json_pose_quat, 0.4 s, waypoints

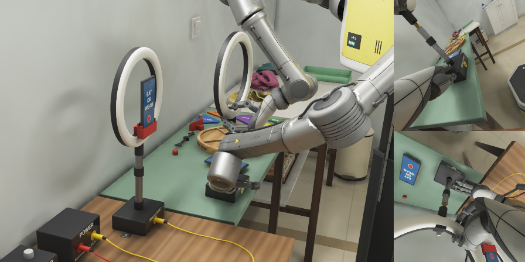R 463 -138 1055, 69 -72 -1, 25 25 -94, 21, tips 15 32 134, 24 69 135, 6 69 135, -11 65 131. L 496 -55 790, -5 -16 -99, 34 92 -16, 41, tips 31 -105 101, 29 -155 104, 5 -168 107, -19 -157 105. Base. Camera 1034 1139 1490, -33 -88 -33, -94 34 4
{"right": {"position": [0.463, -0.138, 1.055], "rotation": [0.376, -0.143, 0.696, -0.595], "gripper": 0.021, "thumb": [0.015, 0.032, 0.134], "index": [0.024, 0.069, 0.135], "middle": [0.006, 0.069, 0.135], "ring": [-0.011, 0.065, 0.131]}, "left": {"position": [0.496, -0.055, 0.790], "rotation": [0.011, -0.176, -0.981, 0.081], "gripper": 0.041, "thumb": [0.031, -0.105, 0.101], "index": [0.029, -0.155, 0.104], "middle": [0.005, -0.168, 0.107], "ring": [-0.019, -0.157, 0.105]}, "base": [0.000, 0.000, 0.000]}

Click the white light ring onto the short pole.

{"right": {"position": [0.463, -0.138, 1.048], "rotation": [0.375, -0.144, 0.696, -0.595], "gripper": 0.006, "thumb": [0.015, 0.065, 0.121], "index": [0.023, 0.050, 0.128], "middle": [0.006, 0.059, 0.131], "ring": [-0.011, 0.059, 0.129]}, "left": {"position": [0.497, -0.052, 0.782], "rotation": [0.011, -0.177, -0.983, 0.057], "gripper": 0.026, "index": [0.029, -0.152, 0.108], "middle": [0.004, -0.157, 0.119], "ring": [-0.019, -0.153, 0.109]}}
